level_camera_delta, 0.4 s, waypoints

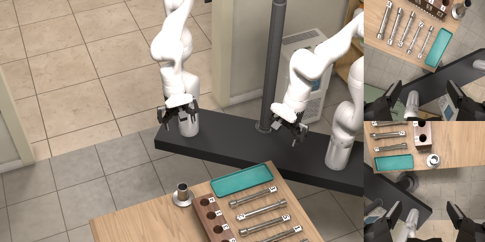R -57 1262 1219, 9 99 -7, -96 7 -28, 85. L 295 1256 1142, -12 99 0, -72 -9 69, 85. Camera 1549, -3 72 70, 100 4 0

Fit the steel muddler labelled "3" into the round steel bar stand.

R518504492500490501500 L521498493
